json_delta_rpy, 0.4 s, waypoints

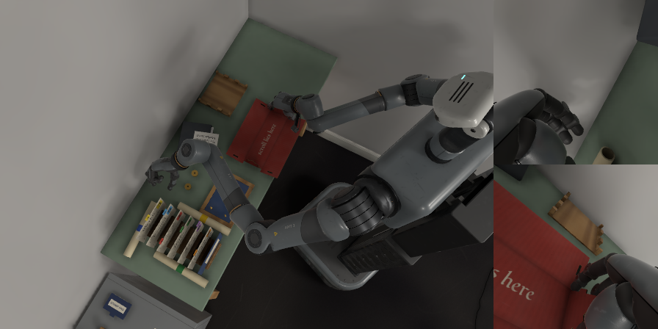R 526 6 820, 5 -11 -99, 97 23 2, 44, tips 17 6 120, 27 90 125, 6 43 71, -13 41 62. L 571 531 905, -31 54 -78, -90 -44 5, 39, tips 17 -19 124, 26 -75 125, 6 -75 124, -13 -40 67. Base. Camera 100 537 2267, 23 -19 -95, -66 -76 -1

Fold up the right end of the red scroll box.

{"right": {"position": {"x": 0.1, "y": -0.1, "z": 49.9}, "rotation": {"roll": -0.1, "pitch": 0.2, "yaw": 0.0}, "grip": 0.48, "thumb": {"thumb_x": 0.0, "thumb_y": -1.0, "thumb_z": 0.4}, "index": {"index_x": 0.0, "index_y": -1.1, "index_z": -2.4}, "middle": {"middle_x": 0.0, "middle_y": 0.6, "middle_z": 4.5}, "ring": {"ring_x": 0.0, "ring_y": -0.7, "ring_z": 3.8}}, "left": {"position": {"x": 0.6, "y": 0.1, "z": -0.5}, "thumb": {"thumb_x": -0.1, "thumb_y": 0.5, "thumb_z": 0.1}, "index": {"index_x": 0.0, "index_y": 0.2, "index_z": 0.1}, "middle": {"middle_x": 0.0, "middle_y": -0.2, "middle_z": 0.1}, "ring": {"ring_x": 0.0, "ring_y": -0.4, "ring_z": -0.2}}}
